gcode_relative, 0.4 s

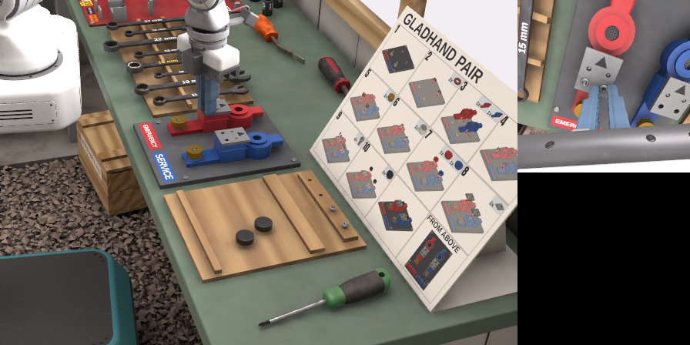R 390 -239 67, 1 0 -100, 54 -84 0, 9. Base. Camera 193 -1447 775, 20 80 -57, 98 -20 5

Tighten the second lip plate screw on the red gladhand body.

G91 G1 X3.6 Y-2.5 Z0.6 A0.1 B0.2 C37.7 S23.9
